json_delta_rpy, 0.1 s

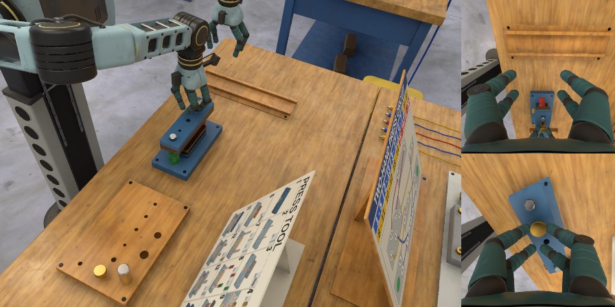R 411 30 139, 0 0 -100, 93 -38 0, 21, tips 18 -18 131, 19 19 131, -19 10 129, -19 -11 128. L 398 263 191, 0 0 -100, 100 1 0, 66, tips 19 41 131, 19 -41 131, -19 -41 131, -19 41 131. Camera 791 -629 803, -24 62 -74, 90 43 7

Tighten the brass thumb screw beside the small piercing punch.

{"right": {"position": {"x": -2.4, "y": 2.8, "z": -0.1}, "rotation": {"roll": 0.1, "pitch": 0.0, "yaw": -12.5}, "grip": 0.06}, "left": {"grip": 0.60}}
